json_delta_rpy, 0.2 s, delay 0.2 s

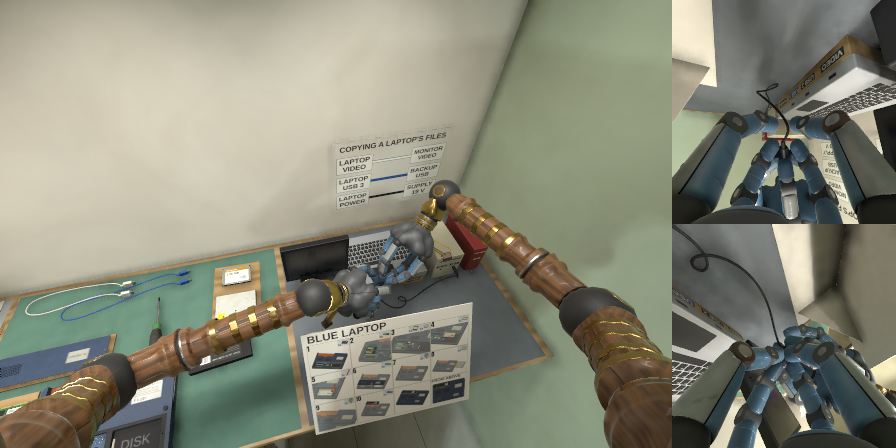R 622 -147 180, -45 52 -73, -33 66 68, 5, tips 0 -12 177, 13 0 177, 2 13 177, -12 -1 177. L 597 -115 149, 47 -59 -66, 27 81 -53, 28, tips 0 24 179, 24 0 179, 0 -24 179, -27 -1 180. Base. Camera 117 -1 952, 68 0 -73, 0 -100 0

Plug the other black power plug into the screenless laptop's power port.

{"right": {"grip": 0.00}, "left": {"position": {"x": 0.4, "y": 0.1, "z": 0.2}, "rotation": {"roll": -0.2, "pitch": -0.2, "yaw": 0.3}}}
